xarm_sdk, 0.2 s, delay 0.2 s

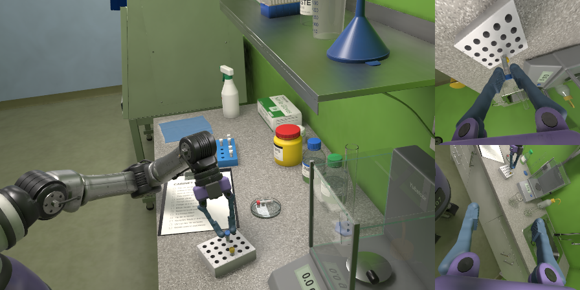R 355 -62 332, 13 83 -54, 92 10 38, 100. L 404 496 97, 45 -20 -87, 61 78 14, 11. Camera 909 -118 747, -56 68 -47, 80 59 -9
right.set_servo_cartesian([355.1, -61.7, 332.2, 144.9, -48.4, 124.1])
right.set_gripper_position(850)
left.set_servo_cartesian([404.4, 496.3, 96.8, 171.0, 28.1, 137.5])
left.set_gripper_position(96)

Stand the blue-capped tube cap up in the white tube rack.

right.set_servo_cartesian([355.1, -61.6, 332.2, 144.9, -48.4, 124.1])
left.set_servo_cartesian([404.5, 496.6, 91.7, 172.7, 28.4, 138.8])
left.set_gripper_position(87)
